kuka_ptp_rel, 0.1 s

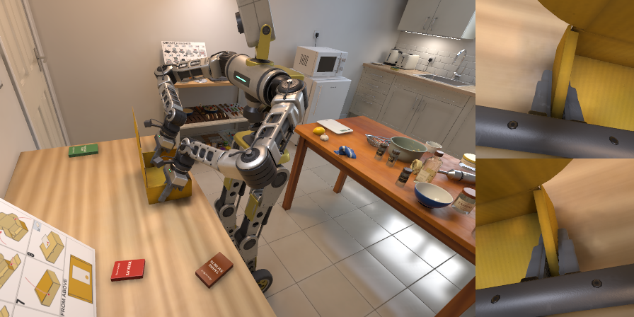R joints 73 34 -106 115 34 -76 100, 430 -104 886, 50 -2 -87, -8 -100 -2, 10. L joints 65 39 -98 112 32 -70 83, 450 120 872, 50 -3 -86, -6 -100 0, 9. Torso joints 481. Base. Camera 578 805 1466, -44 -73 -53, -88 47 10

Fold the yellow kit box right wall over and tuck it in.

R: GRIP(7.3)
L: GRIP(6.3)
